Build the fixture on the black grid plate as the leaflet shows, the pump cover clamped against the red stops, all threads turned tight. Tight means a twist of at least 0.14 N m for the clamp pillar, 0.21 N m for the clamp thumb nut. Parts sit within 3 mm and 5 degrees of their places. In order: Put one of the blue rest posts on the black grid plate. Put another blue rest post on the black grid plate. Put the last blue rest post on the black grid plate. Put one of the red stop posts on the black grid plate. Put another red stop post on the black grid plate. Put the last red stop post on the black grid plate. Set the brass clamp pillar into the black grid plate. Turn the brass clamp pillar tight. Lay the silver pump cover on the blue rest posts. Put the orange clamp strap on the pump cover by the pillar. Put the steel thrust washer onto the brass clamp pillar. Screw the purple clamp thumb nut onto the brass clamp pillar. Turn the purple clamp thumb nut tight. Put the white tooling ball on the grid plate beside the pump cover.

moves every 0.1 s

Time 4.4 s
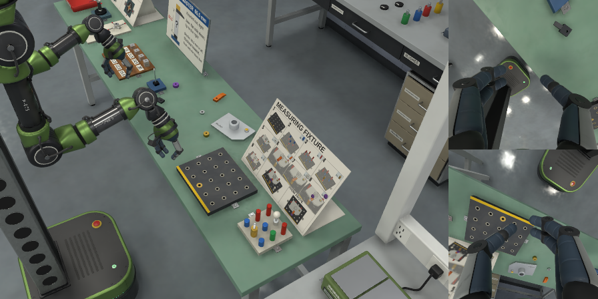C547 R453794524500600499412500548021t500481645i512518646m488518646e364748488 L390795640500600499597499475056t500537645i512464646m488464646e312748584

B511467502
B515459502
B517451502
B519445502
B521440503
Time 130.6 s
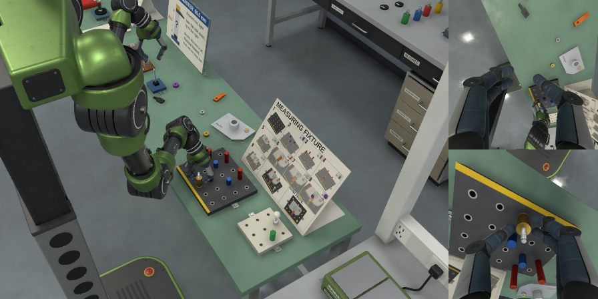C547 R478828525499600500407499536026t500478645i512521647m488521646e449744452 L432755615500600500600500509032t500525646i512476647m488476646e395745543

R500499499500426499500
R500499499501426499500
R499499499501427499500
R499499499502428500500
R500499500502438500500
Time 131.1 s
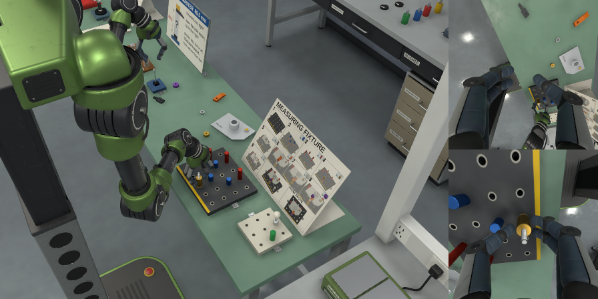C547 R478828525499600498418498443026t500478645i512521647m488521646e447747436 L432755615500600500600500509032t500525646i512476647m488476646e395745543

R500499500503452500500
R501499501503469500500
R500499500502483500500
hold
hold
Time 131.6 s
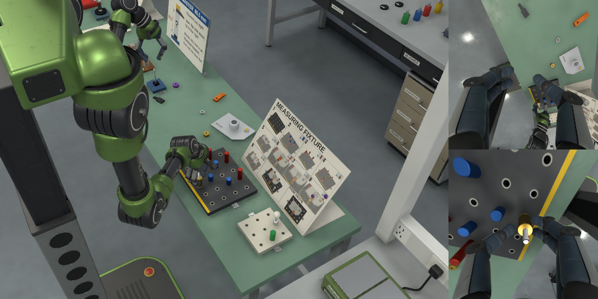C547 R478828525499600499443499418026t500478645i512521647m488521646e446748431 L432755615500600500600500509032t500525646i512476647m488476646e395745543

hold
hold
R500499499500502500500t500501500i500498499m500499500
R500499499500504500500t500504500i500494499m500495500
R500500499501510500500i500495500
R500500499500518500500t500504500i500496500m500495500
